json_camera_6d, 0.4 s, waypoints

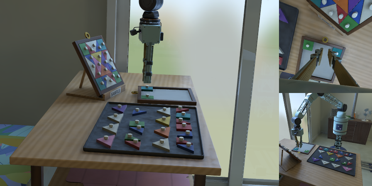R 34 -72 2101, -5 97 25, -12 -26 96, 25. Camera 1293, 4 -97 -25
{"arm": {"position": [0.034, -0.072, 2.101], "rotation": [-0.991, -0.017, -0.134, -0.125, -0.255, 0.959], "gripper": 0.025}}

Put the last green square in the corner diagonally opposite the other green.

{"arm": {"position": [0.021, -0.036, 1.961], "rotation": [-0.991, -0.011, -0.133, -0.126, -0.249, 0.960], "gripper": 0.025}}
